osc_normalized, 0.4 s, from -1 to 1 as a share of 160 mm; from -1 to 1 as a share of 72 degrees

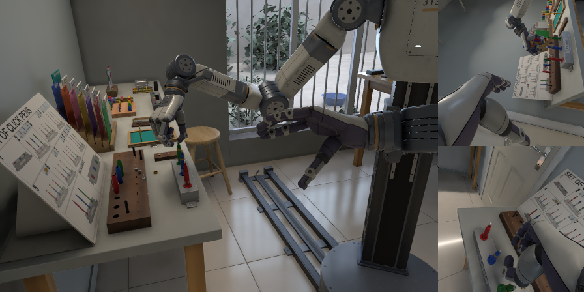R 381 -622 115, 9 18 -98, 98 -16 6, 11, tips 17 28 106, 17 66 107, 6 44 74, -10 40 66, -22 39 59. L 563 -298 208, 48 -71 -52, 51 71 -49, 96, tips 15 12 123, 21 -106 124, 4 -106 125, -13 -107 122, -28 -104 102. Base. Camera 1085 -207 453, -85 -35 -39, -36 93 -4

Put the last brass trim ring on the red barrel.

[-0.060, -0.213, -0.054, -0.115, 0.014, 0.091, 0.76, 0.000, 0.000, 0.000, 0.000, 0.000, 0.000, 0.000, 0.000, 0.000, 0.000, 0.000, 0.000, 0.000, 0.000, 0.000, 0.000, 0.000, 0.000, 0.000, 0.000, 0.000, -1.00, 0.000, 0.000, 0.000, 0.000, 0.000, 0.000, 0.000, 0.000, 0.000, 0.000, 0.000, 0.000, 0.000, 0.000, 0.000, 0.000, 0.000, 0.000]
